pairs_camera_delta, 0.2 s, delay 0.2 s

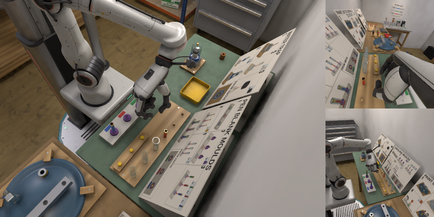R -26 25 812, 15 79 59, -86 41 -32, 12, tips 25 43 154, 25 90 156, 9 62 105, -14 57 94, -30 55 85. Camera 802, 6 -52 -85

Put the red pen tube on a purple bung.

position x=+28 y=+45 z=+8 rotation rx=-0.7 ry=+1.2 rz=+0.7 grip=-1 thumb thumb_x=+0 thumb_y=+0 thumb_z=+0 index index_x=+0 index_y=-1 index_z=+0 middle middle_x=+0 middle_y=+0 middle_z=+0 ring ring_x=+0 ring_y=+0 ring_z=-1 little little_x=+0 little_y=+0 little_z=+0
